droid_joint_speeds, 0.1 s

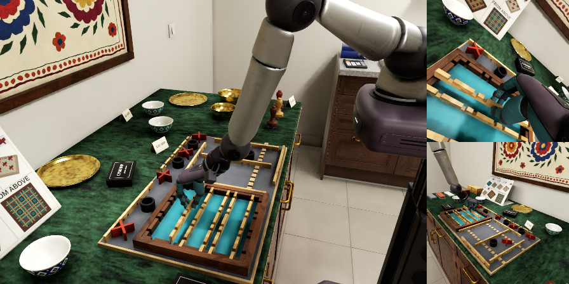R joints -39 71 -16 98 24 -22 14, 555 183 68, 6 -1 -100, 100 -2 6, 3, tips 14 37 124, 24 55 125, 5 56 125, -10 43 56, -21 40 54. Torso joints 890. Base. Camera 256 861 643, 28 -84 -46, -95 -32 -1

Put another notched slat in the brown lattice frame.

[-0.02, 0.04, 0.00, -0.03, 0.03, -0.01, 0.00, 1.00, 0.000, 0.000, 0.000, 0.000, 0.000, 0.000, 0.000, 0.000, 0.000, 0.000, 0.000, 0.000, 0.000, 0.000, 0.000, 0.000, 0.000, 0.000, 0.00]
